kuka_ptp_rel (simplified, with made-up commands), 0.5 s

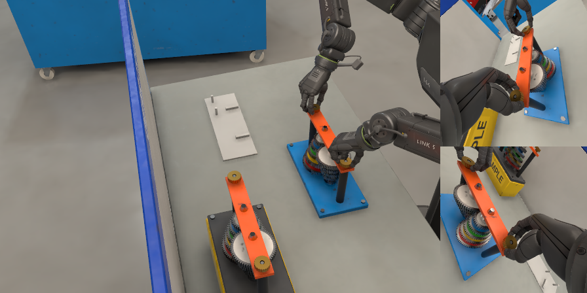R joints 125 50 -124 135 67 -50 65, 430 -113 172, -2 0 -100, 88 48 -2, 22, tips 11 22 104, 21 57 106, 5 56 105, -8 33 50, -18 33 45. L joints 123 54 -123 129 88 -41 23, 430 112 173, -1 2 -100, -60 80 3, 22, tips 14 -22 104, 20 -57 105, 5 -58 105, -8 -33 49, -18 -34 44. Torso joints 711. Base. Camera 847 863 1047, -10 -71 -70, -97 21 -8

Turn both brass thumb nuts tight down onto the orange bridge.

R: PTP_REL {A1 6.29, A2 -23.09, A3 -4.11, A4 -5.97, A5 15.37, A6 -19.97, A7 52.20}
R: GRIP(6.9)
R: SET_ring({ring_x -0.4, ring_y 0.4, ring_z -0.9})
R: SET_little({little_x -0.4, little_y 1.0, little_z -1.8})
L: PTP_REL {A1 -15.76, A2 -8.70, A3 15.76, A4 -21.77, A5 32.82, A6 -29.16, A7 -72.40}
L: GRIP(6.9)
L: SET_thumb({thumb_x -1.2, thumb_y -0.3, thumb_z -0.3})
L: SET_ring({ring_x 0.1, ring_y -1.3, ring_z -2.2})
L: SET_little({little_x -0.2, little_y -1.0, little_z -0.5})
